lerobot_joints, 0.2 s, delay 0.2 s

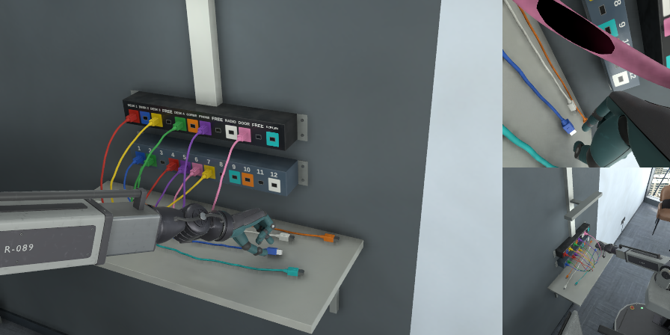R joints 20 69 89 -39 -8 9, 714 -261 46, 29 -50 -82, 95 3 32, 4, tips 15 31 122, 15 66 123, 7 36 87, -8 32 78, -18 32 70. Torso joints 688. Base. Camera -254 -810 820, 76 45 -46, 49 -87 -5
{"j1.pos": 19.6, "j2.pos": 68.7, "j3.pos": 89.3, "j4.pos": -38.9, "j5.pos": -8.2, "j6.pos": 8.7, "grip.pos": 5, "thumb_x.pos": 15.3, "thumb_y.pos": 31.4, "thumb_z.pos": 121.8, "index_x.pos": 15.3, "index_y.pos": 65.7, "index_z.pos": 122.6, "middle_x.pos": 6.6, "middle_y.pos": 36.0, "middle_z.pos": 87.0, "ring_x.pos": -8.3, "ring_y.pos": 31.6, "ring_z.pos": 78.0, "little_x.pos": -18.3, "little_y.pos": 32.2, "little_z.pos": 70.4, "t1.pos": 688.2, "forward.pos": 0.0, "left.pos": 0.0, "turn_left.pos": 0.0}

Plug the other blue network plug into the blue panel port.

{"j1.pos": 18.8, "j2.pos": 68.0, "j3.pos": 91.6, "j4.pos": -60.2, "j5.pos": -8.0, "j6.pos": 28.9, "grip.pos": 3, "thumb_x.pos": 15.3, "thumb_y.pos": 35.1, "thumb_z.pos": 120.7, "index_x.pos": 15.4, "index_y.pos": 62.8, "index_z.pos": 122.5, "middle_x.pos": 6.6, "middle_y.pos": 36.1, "middle_z.pos": 87.1, "ring_x.pos": -8.3, "ring_y.pos": 30.9, "ring_z.pos": 76.8, "little_x.pos": -18.1, "little_y.pos": 32.3, "little_z.pos": 70.3, "t1.pos": 688.2, "forward.pos": 0.0, "left.pos": 0.0, "turn_left.pos": 0.0}
